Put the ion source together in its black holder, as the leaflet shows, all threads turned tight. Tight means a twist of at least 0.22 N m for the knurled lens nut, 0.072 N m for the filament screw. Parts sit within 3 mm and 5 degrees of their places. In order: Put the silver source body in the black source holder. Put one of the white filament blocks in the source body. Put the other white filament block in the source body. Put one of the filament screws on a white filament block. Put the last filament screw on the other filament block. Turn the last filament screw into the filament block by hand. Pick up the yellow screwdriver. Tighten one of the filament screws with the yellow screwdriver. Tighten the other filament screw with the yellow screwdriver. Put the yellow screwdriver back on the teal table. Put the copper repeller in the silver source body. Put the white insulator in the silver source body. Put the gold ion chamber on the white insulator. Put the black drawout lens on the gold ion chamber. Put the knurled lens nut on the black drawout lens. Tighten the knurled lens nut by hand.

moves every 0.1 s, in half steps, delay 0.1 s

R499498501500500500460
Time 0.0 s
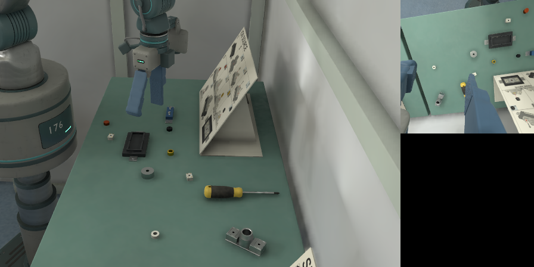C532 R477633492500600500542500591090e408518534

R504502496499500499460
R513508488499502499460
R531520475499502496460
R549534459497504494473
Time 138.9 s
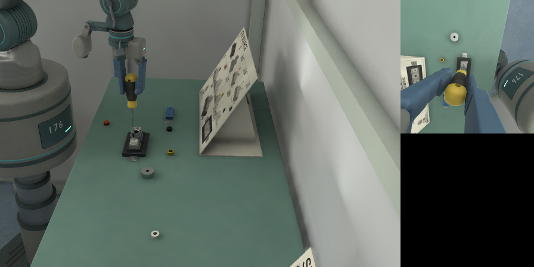C532 R452645529500600500401500514031e392510550

R499496499500484500500
hold
hold
R499502499
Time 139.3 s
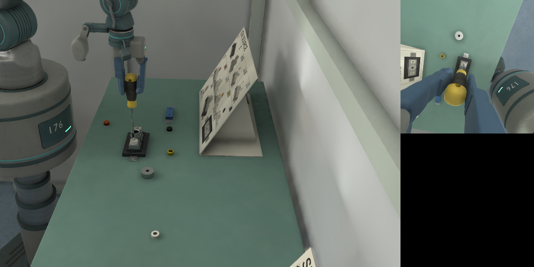C532 R452644529500600500400500503031e392510550

R499504499
R500508500500498500500
R499506501500502500500
R497506503501520499500
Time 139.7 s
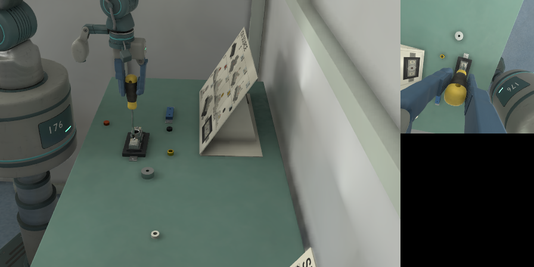C532 R452645529500600500400500502031e393510550

R497506505501542499500
R497506511500574500500
R499506514500598500500
R501508516501612499500
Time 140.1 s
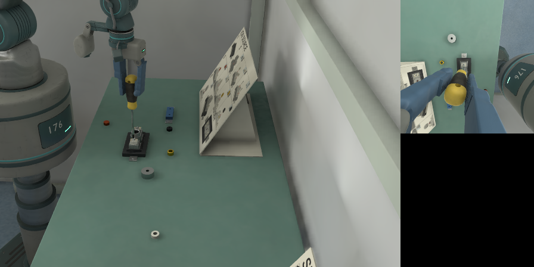C532 R452645530499600500408500538031e393510550

R502508514501616499500
R505506514500616500500
R506506513500616500500
R508506509501614499500
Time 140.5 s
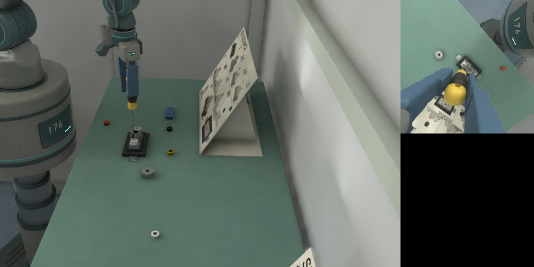C532 R454645533499600500473500596031e394510551

R508506506501614499500
R511506503501616499500
R513506502500616500500
R511506498499616499500
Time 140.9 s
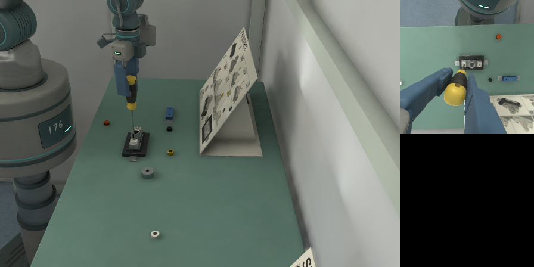C532 R456645534500600500541500591031e395510551

R509506495499614499500
R506506492500614497500
R506506489501616499500
R503506489500616500500
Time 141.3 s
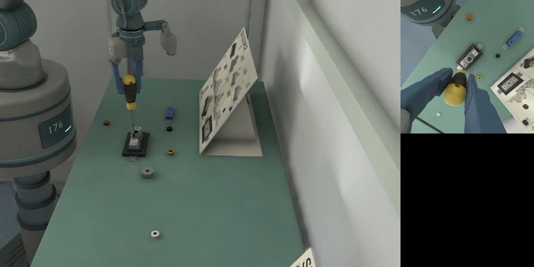C532 R458645532500600500594500534031e397511550

R502506487500616500500
R498506489499616499500
R496506487499616499500
R494506487500614500500
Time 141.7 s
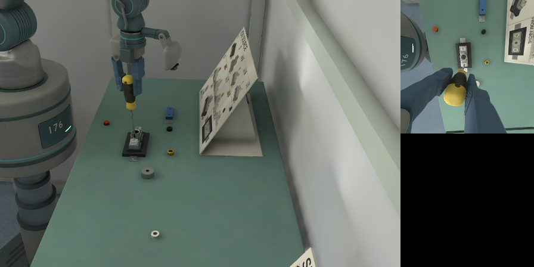C532 R459645530500600500589500455031e398511549

R492506488500614500500
R489506491499616501500
R486506494499612501500
R488506495500592500500
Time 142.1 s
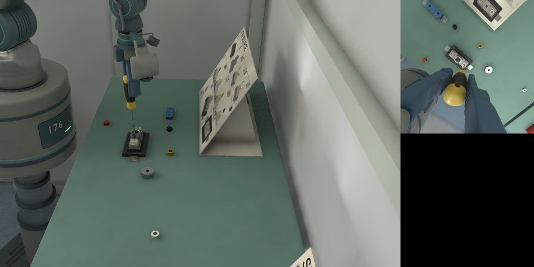C532 R458645527500600500530500405031e397511548

R489506497500564500500
R494502500
R496498501499500501500
R500494503499472501500
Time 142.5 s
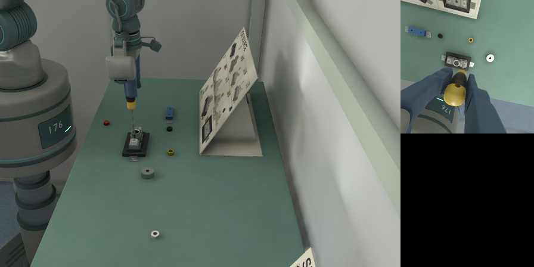C532 R457645527500600500494500400031e396511548

R501492504500450500500
R507492507500420500500
R508496509500394500500
R508498512500382500500
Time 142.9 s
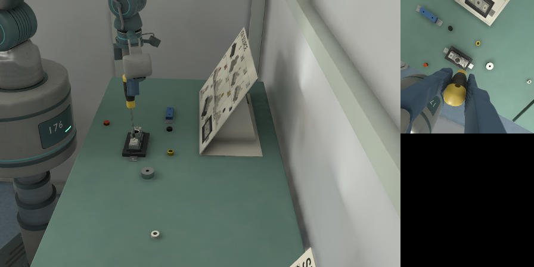C532 R458645528500600500536500407031e396511549

R504498513501378499500
R501498516501378499500
R498496515501378499500
R496496514500378500500
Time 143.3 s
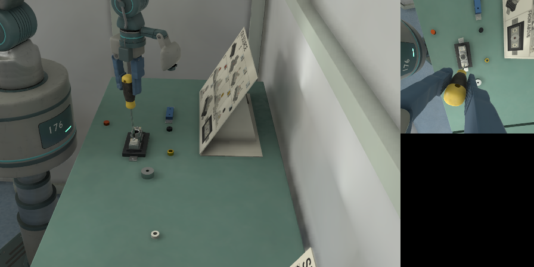C532 R459645530500600500594500466031e397511549

R492498512500378500500
R489498512500378500500
R485498510500378500500
R485496508500378500500
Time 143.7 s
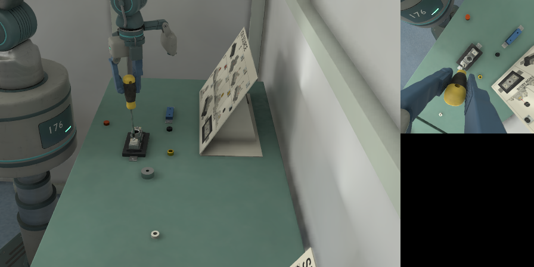C532 R458645533500600500587500550031e396511550

R484498503500378500500
R484498501501376501500
R483498499501376501500
R485496495500378500500
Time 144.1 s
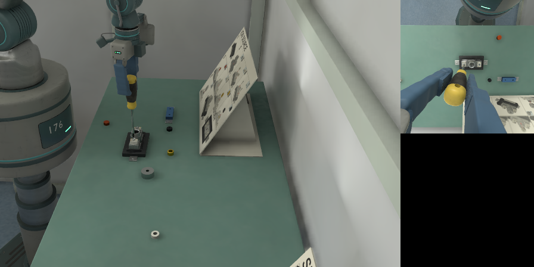C532 R455645533500600500518500598031e394510551

R485498492500378500500
R488498489499378501500
R489498488499376501500
R494498487497376500500
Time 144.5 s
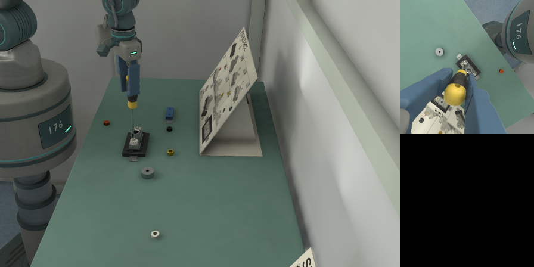C532 R453645532500600501437499578031e393510551

R495498486499382499500
R498498489500404500500
R499496493500432500500
R499496496497462500500
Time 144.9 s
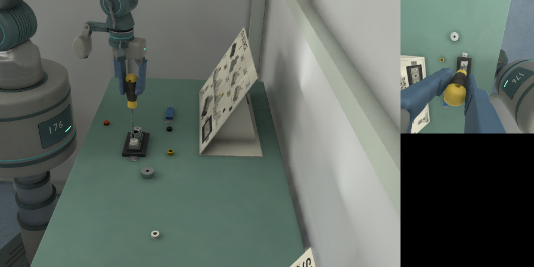C532 R452645529499600501401499514031e392510550

R499496499499484499500
hold
hold
R499498501500500500500
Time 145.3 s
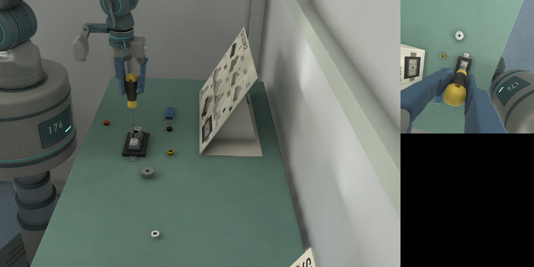C532 R452645529500600500400500502031e392510550

hold
hold
hold
R497498500
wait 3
R500500500
R500502500
R500506500
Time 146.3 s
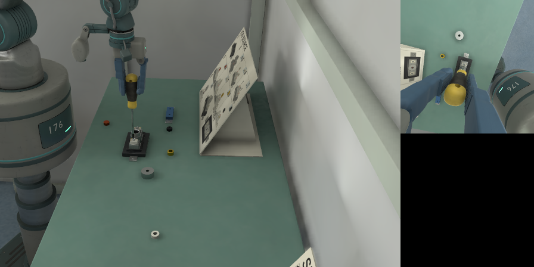C532 R453645529500600500400500502031e393510550

R499506501500502500500
R497506503500520500500
R497506505500542500500
R497506508500574500500
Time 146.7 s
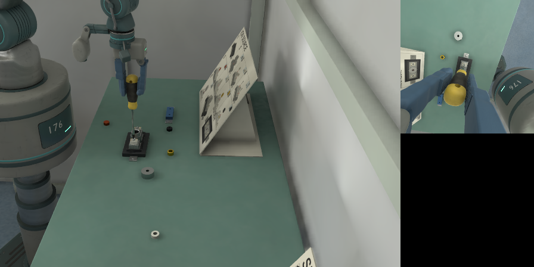C532 R453645529500600500401500511031e393510549

R499506511500598500500
R501506513501612499500
R502506511501614499500
R504506510500616497500
